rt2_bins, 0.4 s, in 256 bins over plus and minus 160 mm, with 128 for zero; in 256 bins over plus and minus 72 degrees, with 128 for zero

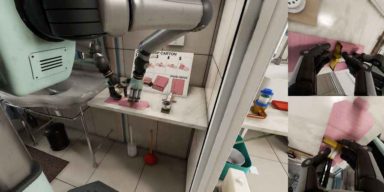R 475 -118 903, 1 29 -96, -83 -54 -17, 26, tips 0 -23 145, 23 21 147, 0 21 146, -23 18 146. L 483 -35 893, 14 -43 -89, 29 -84 45, 30, tips 0 25 145, 23 -23 147, 0 -23 147, -23 -23 147. Base. Camera -168 -498 1326, 79 37 -49, 43 -90 0

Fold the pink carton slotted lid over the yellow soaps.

0 128 128 126 128 128 128 202 128 128 128 128 128 128 128 128 128 128 130 128 126 134 137 128 129 127 198 128 128 128 128 128 128 128 128 128 128 128 128 128 128 128
